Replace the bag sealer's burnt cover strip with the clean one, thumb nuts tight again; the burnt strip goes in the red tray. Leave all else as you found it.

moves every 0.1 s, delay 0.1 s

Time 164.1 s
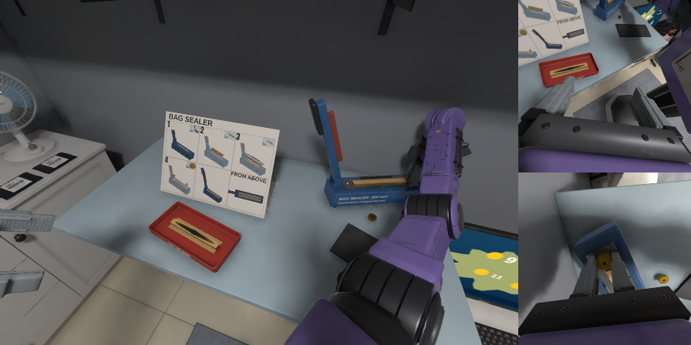C540 R633629399500600500469500405024e591592328 L422571296569562538550497414094e383553192

R500501500501572500500
R500501500501573500500
R500501500501573500500
R500501499501570500500
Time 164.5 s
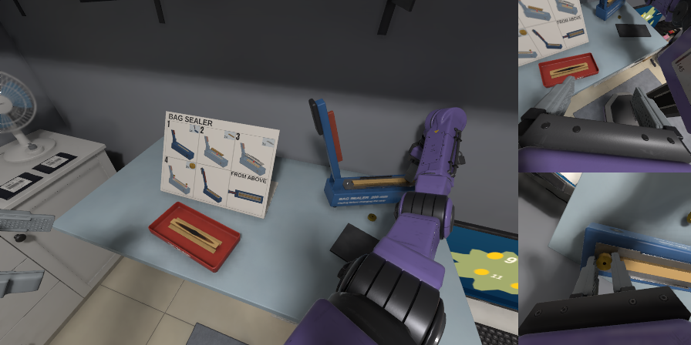C540 R633629399500600500407500462024e588594330 L422571296569562538550497414094e383553192

R500501499500556500500e498499502
R500501499500540500500
R500501499500529500500
R500501499500525500500
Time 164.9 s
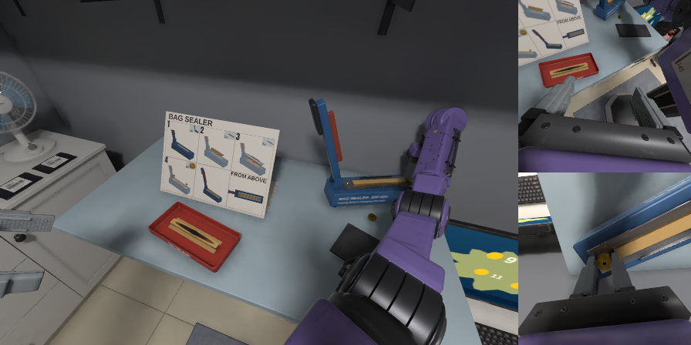C540 R633629399500600500403500525024e587594331 L422571296569562538550497414094e383553192

R500501499500524500500
R500501499500523500500
R499501499500523500500
R499501499500524500500
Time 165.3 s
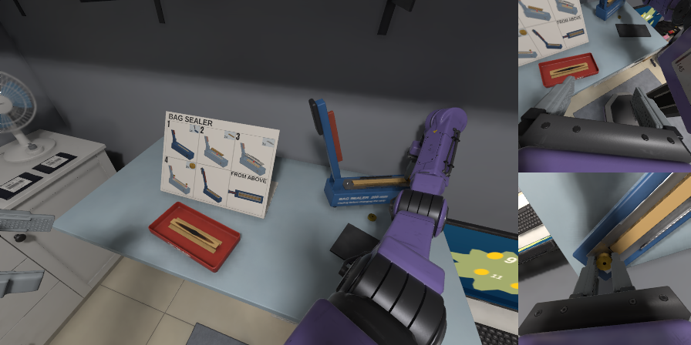C540 R633629399500600500414500552024e586594332 L422571296569562538550497414094e383553192

R499501499500524500500
R499501499500524500500
R499501499500524500500
R499501499500522500500
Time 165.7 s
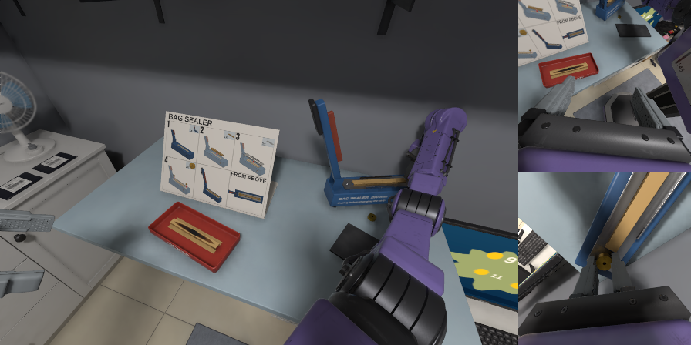C540 R633629399500600500433500574024e585595333 L422571296569562538550497414094e383553192

R499501499500516500500
hold
hold
hold
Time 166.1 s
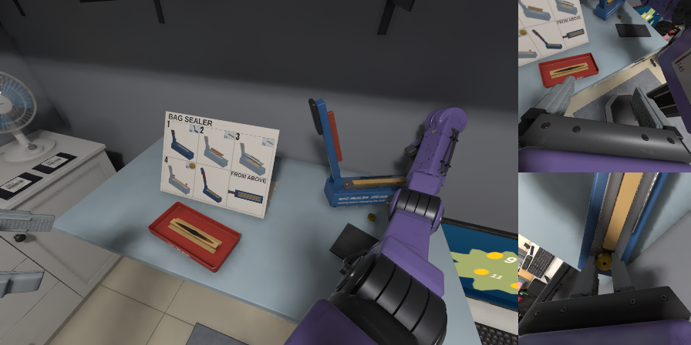C540 R633629399500600500447500585024e585595333 L422571296569562538550497414094e383553192

hold
R499500499500495500510
R499500499500475500509
R500500500500452500500
R500501500500435500500
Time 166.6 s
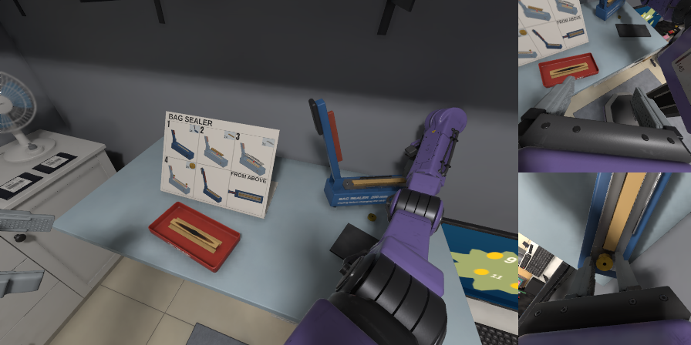C540 R633629399500600500441500581034e585595333 L422571296569562538550497414094e383553192

R501501500499429500500
R500501500499428500500e509494494
R500501500499428500500
R500501500500428500500
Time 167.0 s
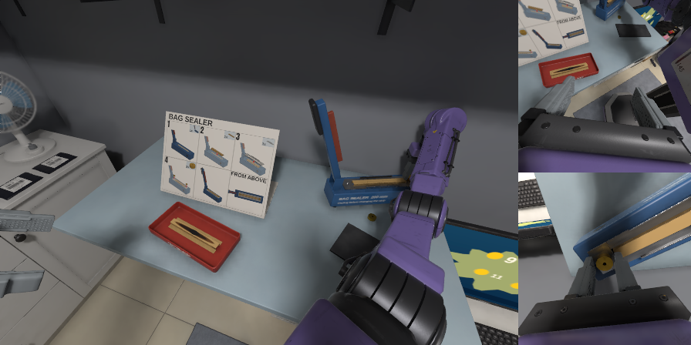C540 R633629399500600500401500514033e587595332 L422571296569562538550497414094e383553192

R500501500500431501500
R500501500500444501500
R500501500500459500500
R500501500500471500500
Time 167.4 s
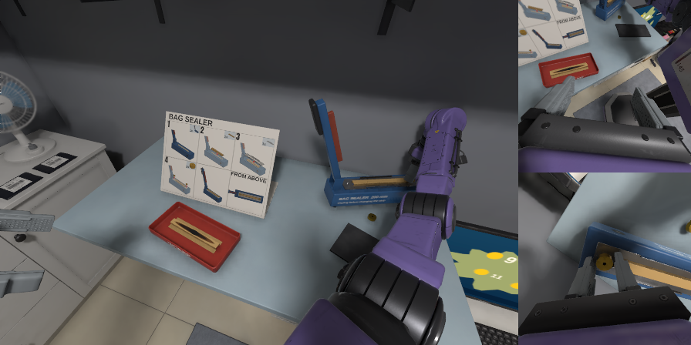C540 R633629399500600500422500438033e589593330 L422571296569562538550497414094e383553192

R500500500500475500500
R500501500500476500500
R500501500500474500500
R500501500500461500500
